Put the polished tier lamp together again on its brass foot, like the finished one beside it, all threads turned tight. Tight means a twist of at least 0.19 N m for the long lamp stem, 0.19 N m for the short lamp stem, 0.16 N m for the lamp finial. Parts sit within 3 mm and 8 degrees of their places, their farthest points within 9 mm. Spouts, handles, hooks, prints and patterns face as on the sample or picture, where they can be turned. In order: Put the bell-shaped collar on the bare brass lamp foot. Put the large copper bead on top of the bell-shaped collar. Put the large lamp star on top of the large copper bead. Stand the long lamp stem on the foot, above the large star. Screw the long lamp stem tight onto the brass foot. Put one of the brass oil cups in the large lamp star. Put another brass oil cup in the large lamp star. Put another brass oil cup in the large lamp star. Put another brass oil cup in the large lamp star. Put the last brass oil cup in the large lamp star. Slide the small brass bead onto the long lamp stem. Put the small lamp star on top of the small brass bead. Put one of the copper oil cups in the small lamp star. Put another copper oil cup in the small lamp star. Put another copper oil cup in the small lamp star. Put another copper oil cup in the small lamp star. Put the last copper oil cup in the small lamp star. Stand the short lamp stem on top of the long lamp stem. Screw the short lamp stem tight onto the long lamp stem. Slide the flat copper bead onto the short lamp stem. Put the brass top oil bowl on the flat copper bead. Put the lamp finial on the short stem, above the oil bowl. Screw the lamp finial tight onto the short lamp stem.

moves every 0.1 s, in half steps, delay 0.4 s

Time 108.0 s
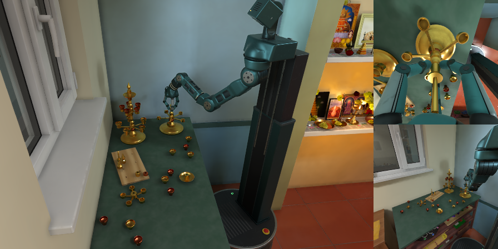C532 R479719653500600499591500459022t500480652i516509652m483510652e542683606

R499500498500390500500m498501500
R498498501498392501500i502501501
R498498501498394501500t500503500i499500501m502499500
R498498501500398500500t500505500i497498501m504498500
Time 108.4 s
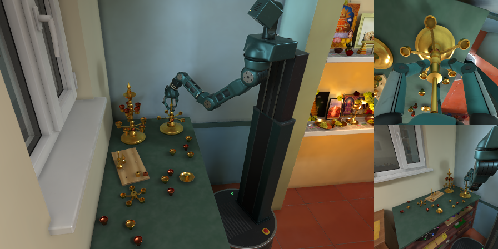C532 R479719653500600500600500495027t500477652i518511652m481511652e542682608

R500500500500406500500t500505500
R500498500498434501500t500505500i496497500m504498500
Rt500501499i499499499m501499499
R502500499500522500500t500504497i495497497m505497497
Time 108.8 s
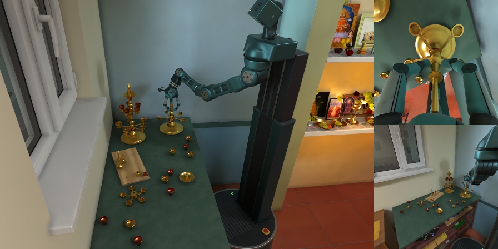C532 R479719653501600500575500566028t500478652i520511652m481511652e538671617

R502502499502568499500t500507496i491495495m509495495
R502500499500596500500t500509496i490494495m510494495
R502500499500606500500
R502500499500610500500
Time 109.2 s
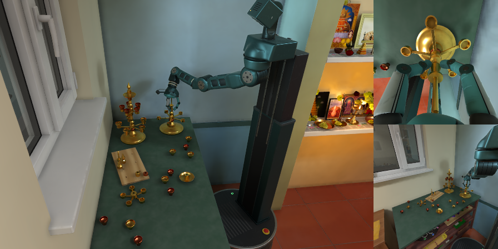C532 R479718653501600500546500589022t500480653i517510653m483510652e532658622

R502500499500610500500i492495496
R502500499500608500500t500504498i496498498m505497498
R502500499502608499500t500499500i500500501m501500500
R500500500502584499500i501501500m499500500
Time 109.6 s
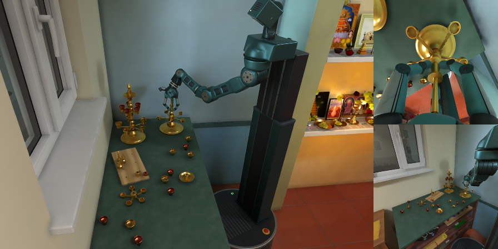C532 R479719653501600500592499539019t500481652i515509651m485509651e539673615

Rt500499500i502501500m499501500
Rt500498500m498501500
R501500502500498500500t500497500i502501500
R500500500t500498500m498501499
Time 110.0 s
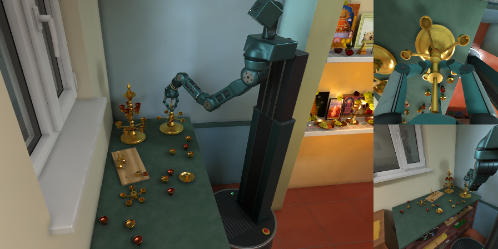C532 R479719653500600500593500464021t500480652i516509652m484509652e542683607

R499500498
hold
Ri502501500m499501500
R500500500500492500500t500499500m499501501
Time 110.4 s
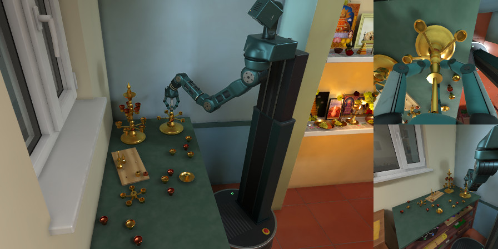C532 R479719654500600500590500456026t500477652i517510652m482510652e541684605

R500500500500456500500i502501500
R502500499500416500500m499501501
R501500502500396500500
R500498500498392501500
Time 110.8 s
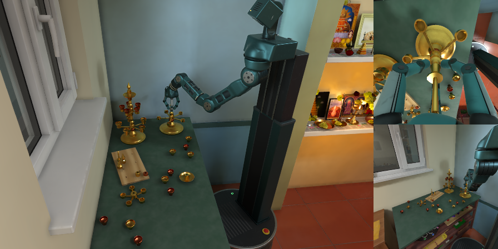C532 R479719653500600500590500457028t500477652i519511652m481511651e541684605

R498498501498392501500
R499500503501392502500t500502500i499499500m502499500
R500500500501398502500t500504500i497498500m504498500
R500498500498406501500
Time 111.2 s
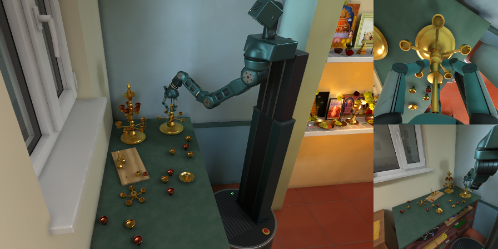C532 R479719653501600500599499514031t500476652i520512652m480512652e541680610

R500498500498434501500t500504500i497498500m504498500
R500498500500474500500t500504500i497498500m504498500
R500502500500524500500t500499500i497498500m504498500
R500502500500568500500t500499500i496498500m500500499
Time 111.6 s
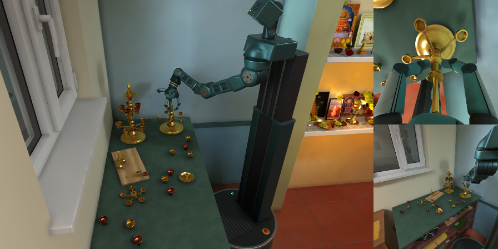C532 R479719653500600500562500578026t500479652i519511652m482511652e536668618

R502502499500596500500t500503499i497498499m504498498
R502502499500606500500t500508497i494497497m508495496
R499502498500610500500t500511496i490494494m512493494
R499500498500610500500
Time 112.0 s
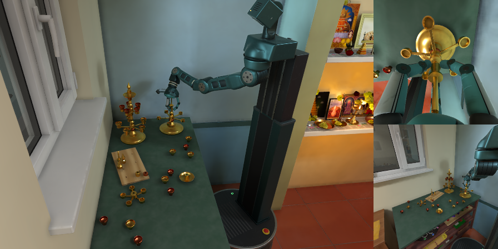C532 R479719653500600500557500582022t500480653i516509652m484509653e533661621

R500500500502610499500t500504499i495497498m505497498
R500500500502608499500t500499500i500500501m499500500
R500500500500584500500t500498500i501501500m499501500
Rt500498500i502501500m498501500
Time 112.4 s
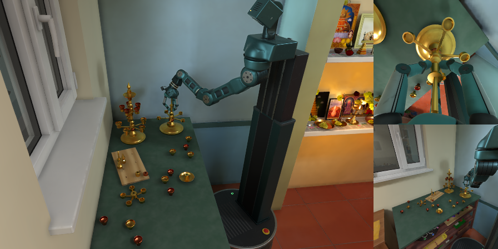C532 R479719653500600499598500521019t500481652i515509652m485509652e540677613

R501502502500484500500t500497500i502501500m498501500
R501502502502432499500t500497500i503502500m498501500
R500500500500402500500m497501500
R499498498500392500500i503502500
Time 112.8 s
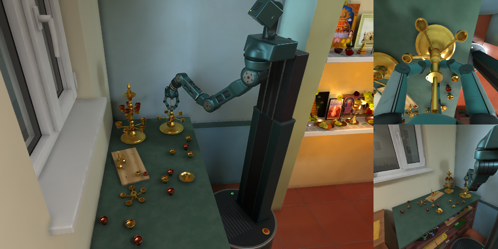C532 R479718653500600499590500456022t500479653i516509653m483510652e541683606

R500500500498392501500m498501500
R500500500498392501500
R498498501499394503500t500505500i496497500m504498500
R498498501501402502500
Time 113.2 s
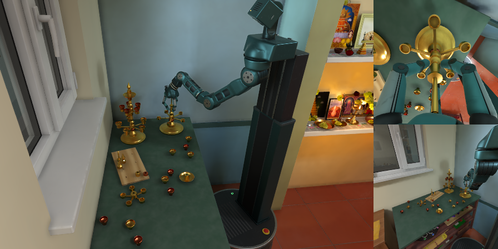C532 R479719653501600500600499504028t500476653i519511652m481511652e541681609

R500498500500416500500t500505500m504497500
R499500498500452500500t500501500i495497500m505497500
R502500499500496500500t500503498i496498498m503498498
R502500499500546500500t500507497i492496496m507496496
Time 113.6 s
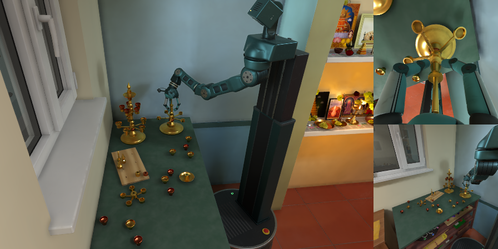C532 R479719653500600500569500573027t500478653i519511653m481511653e537669618

R502502499500580500500t500508497i491495495m508495495
R502500499500600500500t500508497
R502500499500606500500i491494495m509495496
R502500499500608500500t500508496m509495495
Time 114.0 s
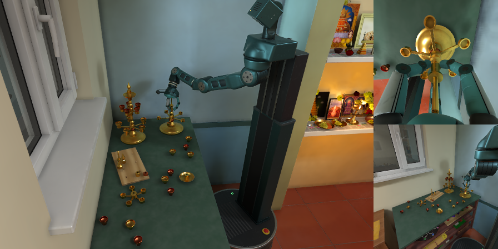C532 R479719653500600500550500586021t500480653i516509653m484509653e533660621

R502500499500610500500t500507497i492495496m507496496
R500500500500610500500t500503499i497498499m503498499
R500500500500604500500t500499500i501500500m499500500
R500500500501566502500i501501500m499501500
